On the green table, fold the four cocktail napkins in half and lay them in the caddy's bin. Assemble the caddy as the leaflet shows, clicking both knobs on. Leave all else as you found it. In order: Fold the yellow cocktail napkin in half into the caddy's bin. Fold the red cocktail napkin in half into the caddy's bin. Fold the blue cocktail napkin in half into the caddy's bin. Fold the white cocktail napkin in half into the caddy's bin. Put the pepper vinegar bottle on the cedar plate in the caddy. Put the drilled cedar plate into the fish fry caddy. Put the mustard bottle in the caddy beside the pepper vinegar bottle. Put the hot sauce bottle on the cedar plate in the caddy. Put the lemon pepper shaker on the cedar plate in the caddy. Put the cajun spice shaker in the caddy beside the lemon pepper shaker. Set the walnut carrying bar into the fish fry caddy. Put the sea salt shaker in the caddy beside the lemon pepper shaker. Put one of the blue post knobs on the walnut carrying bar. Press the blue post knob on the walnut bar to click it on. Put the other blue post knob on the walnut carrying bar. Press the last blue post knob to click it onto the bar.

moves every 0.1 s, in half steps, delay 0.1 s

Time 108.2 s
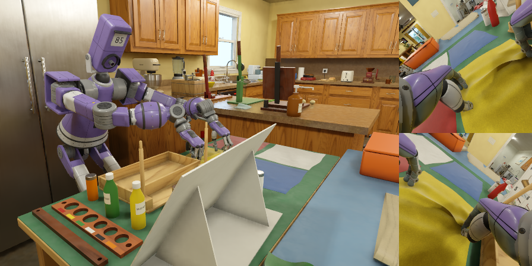C515 R499603517499600501578502438000t514541622i518549623m507545562r490543555e406553514 L527602553500600500422500562039t515473625i521422625m504416626r488453621e476565635

Lt503472490i500515498m501509499
Lt505464484i499520496m501512498
Ri505474484 Lm500511498r500493500
Lt501488494i500511497m500510498r500499501
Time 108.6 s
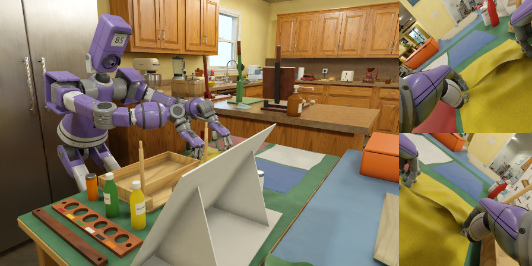C515 R499603517499600501578502438000t514541622i518549623m507545562r490543555e406553514 L527602553500600500422500562001t517444615i521434624m504422624r488429621e476565635

Li500512497m500508499
Li500513496r500501501
Lt501491496i500514496m500505500r500502500
Lt501490495i500515496
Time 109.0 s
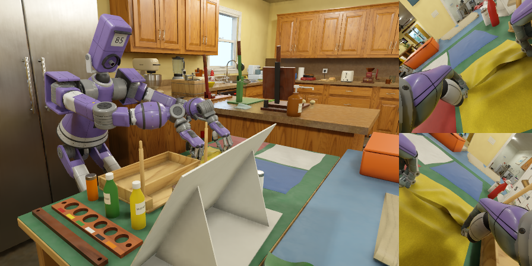C515 R499603517499600501578502438000t514541622i518549623m507545562r490543555e406553514 L527602553500600500422500562000t518442615i521433624m504430623r488430622e476565635

Lm500504499
Lt501489494i499516495m500504498r500501500
Lm500505499r500501500
Li499517495m500504499
Lr500501500
Lt501489494m500504499
Lt501488493
hold
R500506497 L500510503i499518494m500504499r500501500
L501508501
R500504497 L501506501
R499502499 Lt502488493i500518494
